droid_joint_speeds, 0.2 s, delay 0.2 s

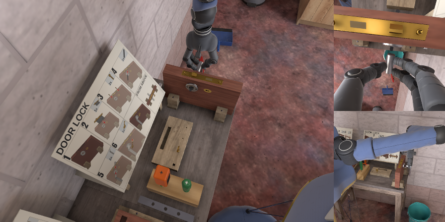R joints 112 55 -125 115 -72 5 125, 665 -388 970, -2 -2 -100, 93 36 -3, 12, tips 0 -17 176, 15 19 178, -15 16 178. Torso joints 760. Base. Camera 355 164 1769, 32 -34 -89, -79 -62 -5

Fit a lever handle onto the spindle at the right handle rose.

[-0.01, 0.01, 0.01, 0.07, 0.04, -0.08, 0.02, 1.00, 0.000, -0.004, 0.005, 0.000, 0.000, 0.000, 0.000, -0.005, 0.000, 0.000, 0.000, 0.000, 0.00]
